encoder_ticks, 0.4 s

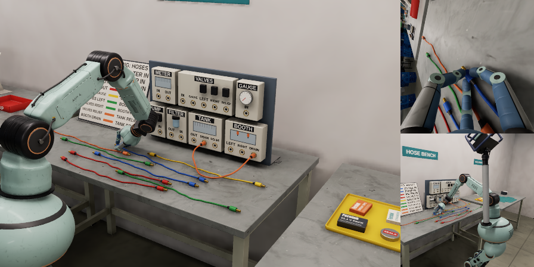R joints 1 50 87 -108 -55 -137, 562 186 17, 11 78 -62, -10 -61 -79, 12, tips 0 -12 147, 13 6 146, -14 6 146. Torso joints 256. Base. Camera -787 -1092 748, 79 50 -35, 53 -85 1
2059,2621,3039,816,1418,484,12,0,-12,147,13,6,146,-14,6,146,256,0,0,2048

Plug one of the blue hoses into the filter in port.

2059,2615,3042,814,1417,488,0,0,-13,147,2,4,141,-3,6,142,256,0,0,2048
